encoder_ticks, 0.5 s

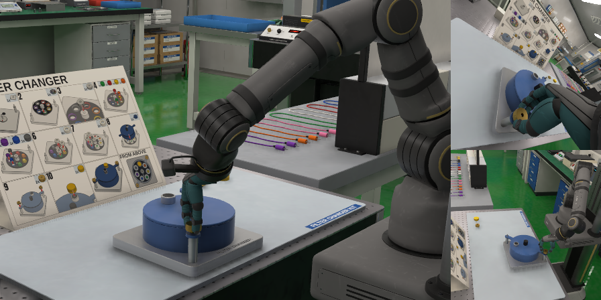R joints -60 21 3 107 -42 65 121, 336 297 103, 1 1 -100, 80 -59 0, 19, tips 12 23 105, 20 54 105, 5 54 106. Torso joints 501. Base. Camera -423 1173 537, 60 -76 -26, -77 -63 4
1366,2287,2077,3261,1571,2793,3430,19,12,23,105,20,54,105,5,54,106,501,0,0,2048

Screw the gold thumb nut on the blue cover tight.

1377,2465,2029,2984,1807,3085,3727,4,14,40,100,19,47,103,5,46,102,501,0,0,2048
